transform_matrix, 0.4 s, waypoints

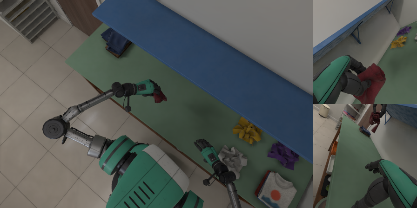R 368 -145 109, 10 24 -97, 40 88 26, 96, tips 15 -12 123, 21 106 124, 4 107 125, -13 107 121, -28 104 102. L 448 254 272, 34 -28 -90, -69 58 -44, 9, tips 17 -37 124, 21 -63 127, 4 -59 127, -13 -51 122, -28 -52 109. Base. Camera 195 48 1219, 21 17 -96, 61 -79 0
right matrix: -0.912 0.397 0.099 0.368 0.409 0.881 0.240 -0.145 0.008 0.259 -0.966 0.109; gripper: 0.096; thumb: 0.015 -0.012 0.123; index: 0.021 0.106 0.124; middle: 0.004 0.107 0.125; ring: -0.013 0.107 0.121; little: -0.028 0.104 0.102
left matrix: -0.642 -0.687 0.342 0.448 -0.767 0.576 -0.283 0.254 -0.002 -0.443 -0.896 0.272; gripper: 0.009; thumb: 0.017 -0.037 0.124; index: 0.021 -0.063 0.127; middle: 0.004 -0.059 0.127; ring: -0.013 -0.051 0.122; little: -0.028 -0.052 0.109
base: 0.000 0.000 0.000

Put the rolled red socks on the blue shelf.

right matrix: -0.912 0.397 0.099 0.368 0.409 0.881 0.239 -0.145 0.008 0.259 -0.966 0.109; ring: -0.013 0.108 0.122
left matrix: -0.336 -0.792 0.509 0.448 -0.942 0.289 -0.172 0.299 -0.011 -0.537 -0.843 0.423; gripper: 0.000; thumb: 0.021 -0.075 0.102; index: 0.019 -0.033 0.114; middle: 0.004 -0.044 0.119; ring: -0.012 -0.045 0.119
